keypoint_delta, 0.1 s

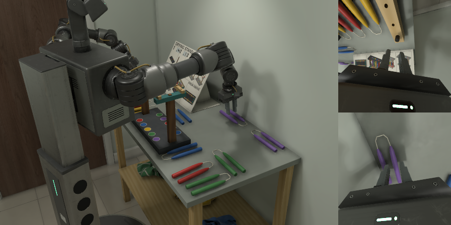R 272 841 1521, 11 99 6, -89 12 -45, 28. L -203 803 1904, 52 85 -4, 7 1 100, 24. Base. Camera 904, -2 48 88, 100 4 0

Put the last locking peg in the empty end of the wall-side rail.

R500500500 L500512499501500502501500502 B500500500
